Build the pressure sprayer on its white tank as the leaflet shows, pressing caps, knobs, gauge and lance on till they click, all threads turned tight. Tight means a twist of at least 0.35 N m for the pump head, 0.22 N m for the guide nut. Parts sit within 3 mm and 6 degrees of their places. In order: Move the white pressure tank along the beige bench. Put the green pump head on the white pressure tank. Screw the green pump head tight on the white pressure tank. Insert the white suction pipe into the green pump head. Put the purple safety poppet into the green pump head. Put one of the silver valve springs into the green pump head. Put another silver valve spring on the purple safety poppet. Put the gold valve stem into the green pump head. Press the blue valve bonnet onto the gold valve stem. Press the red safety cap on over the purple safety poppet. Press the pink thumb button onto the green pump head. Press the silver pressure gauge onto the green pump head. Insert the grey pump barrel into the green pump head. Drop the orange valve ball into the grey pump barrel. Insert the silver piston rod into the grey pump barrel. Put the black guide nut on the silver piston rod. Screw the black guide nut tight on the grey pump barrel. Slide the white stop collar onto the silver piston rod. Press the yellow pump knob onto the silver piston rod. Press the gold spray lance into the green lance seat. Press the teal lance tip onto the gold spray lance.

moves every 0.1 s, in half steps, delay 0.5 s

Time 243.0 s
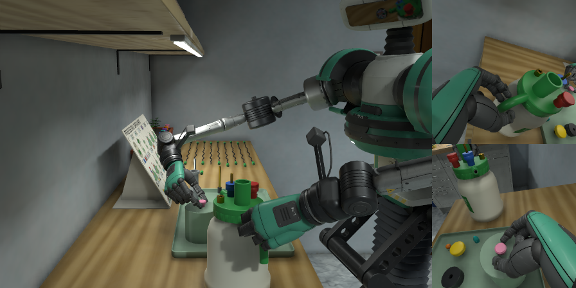C512 R490591502568571481471501404020t515523624i515571626m506545566r491541560l478541554e536539570 L522575420491559581596483523021t515471624i524435625m506435625r490459566l478460559e624512359

R502478501l500500501
R502464501503500510500m500500501r500501502l501499501
R504456500505500519500l501499501
R504452500508500529500
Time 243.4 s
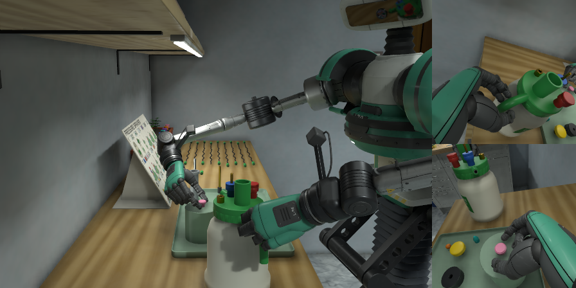C512 R490591501568571481471501404022t515522624i515573626m506544573r491539564l478540558e536539570 L522575420491559581596483523021t515471624i524435625m506435625r490459566l478460559e624512359

R505452498509500532500
R505460498506500528500
R504472500504502521500
R502486501
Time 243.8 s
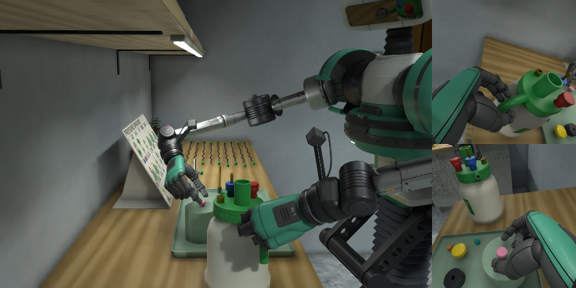C512 R491585501563575482471501404022t515522624i515573626m506544574r491540566l479539559e537536574 L522575420491559581596483523021t515471624i524435625m506435625r490459566l478460559e624512359

R500494500501500503500
R500500500
hold
hold
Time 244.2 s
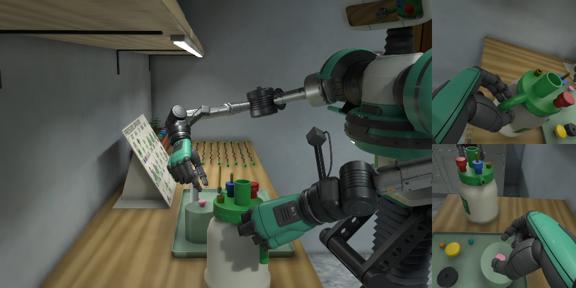C512 R491578501548586485471500404022t515522624i515573626m506544574r491540566l479539559e540531581 L522574420491559581596483523021t515471624i524435625m506435625r490459566l478460559e624512359

Rt500499500i500501500
Rt500493501i501509501m499501509
Rt500481501i501520501m499507529
Rt500473500i504526500m498534546
